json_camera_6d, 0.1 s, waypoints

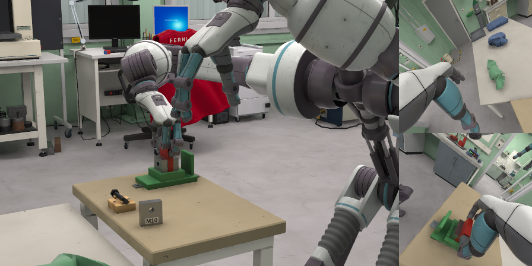R -91 56 1644, -1 97 24, 49 21 -84, 29, tips 23 25 137, 25 91 137, 8 56 79. L 15 -53 1077, 0 97 24, 67 -18 72, 119, tips 22 14 152, 30 -130 154, 6 -130 154. Camera 524, 0 -97 -24
{"right": {"position": [-0.091, 0.056, 1.644], "rotation": [0.869, -0.112, 0.482, 0.495, 0.208, -0.844], "gripper": 0.029, "thumb": [0.023, 0.025, 0.137], "index": [0.025, 0.091, 0.137], "middle": [0.008, 0.056, 0.079]}, "left": {"position": [0.015, -0.053, 1.077], "rotation": [-0.743, -0.158, 0.651, 0.670, -0.177, 0.721], "gripper": 0.119, "thumb": [0.022, 0.014, 0.152], "index": [0.030, -0.130, 0.154], "middle": [0.006, -0.130, 0.154]}}

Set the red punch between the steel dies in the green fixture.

{"right": {"position": [-0.091, 0.055, 1.643], "rotation": [0.869, -0.121, 0.480, 0.494, 0.211, -0.843], "gripper": 0.029, "thumb": [0.021, 0.024, 0.141], "index": [0.025, 0.092, 0.136], "middle": [0.008, 0.056, 0.079]}, "left": {"position": [0.015, -0.053, 1.077], "rotation": [-0.742, -0.158, 0.651, 0.670, -0.177, 0.721], "gripper": 0.119, "thumb": [0.022, 0.014, 0.152], "index": [0.030, -0.130, 0.154], "middle": [0.006, -0.130, 0.154]}}
